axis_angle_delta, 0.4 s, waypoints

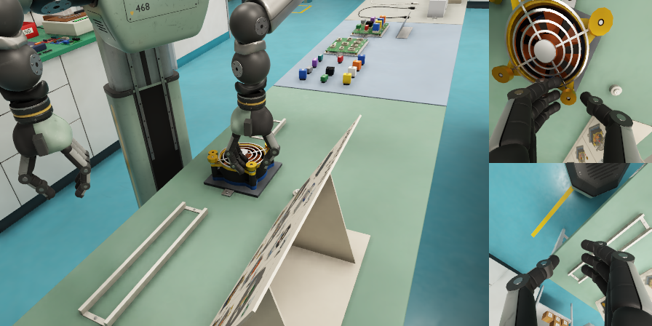R 366 -385 162, -1 0 -100, 29 96 0, 35, tips 0 -27 145, 23 25 147, 0 25 147, -23 24 147. L 452 -6 79, -3 -3 -100, 76 65 -5, 31, tips 0 25 145, 23 -23 146, 0 -24 147, -23 -23 146. Base. Camera 1059 -462 573, -68 49 -54, 62 78 -8

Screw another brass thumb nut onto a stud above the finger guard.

right position: 0.0 0.0 0.0; gripper: 3.4; thumb: 0.0 0.0 0.0; index: 0.0 0.0 0.0; middle: 0.0 0.0 -0.1; ring: 0.0 0.0 0.0
left position: -0.1 0.1 0.1; rotation: 0.01 0.01 1.00 51.6; gripper: 3.1; thumb: 0.0 0.0 0.0; index: 0.0 -0.1 0.0; middle: 0.0 0.0 0.0; ring: 0.0 0.0 0.0
base: 0.0 0.0 0.0
